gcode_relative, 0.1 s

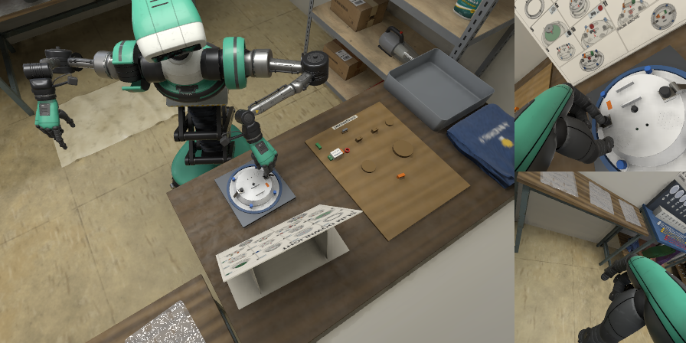R 396 -383 1013, 0 0 -100, 100 1 0, 55, tips 15 -1 125, 15 94 125, 6 43 74, -10 40 66, -22 39 60. L 477 296 874, 2 1 -100, -78 -62 -2, 11, tips 15 -28 125, 15 -64 125, 7 -43 74, -10 -40 66, -22 -39 60. Base. Camera 1056 301 1870, -50 -2 -87, 1 100 -3

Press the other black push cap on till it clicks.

T1 G91 G1 X0.0 Y0.0 Z0.0 A0.0 B0.0 C0.0 S54.5
T2 G91 G1 X-0.7 Y1.9 Z7.1 A0.0 B0.0 C0.0 S12.6
T2 M100 (index) -0.4 -1.9 1.2
